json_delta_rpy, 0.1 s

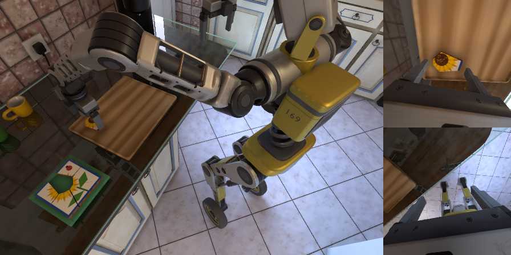R 340 31 1128, 0 0 -100, 0 -100 0, 110. L 381 543 945, 0 0 -100, -96 -29 0, 88. Base. Camera -190 540 1551, 45 -36 -82, -59 -81 3

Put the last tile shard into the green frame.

{"left": {"position": {"x": -0.3, "y": -0.6, "z": -4.5}}}
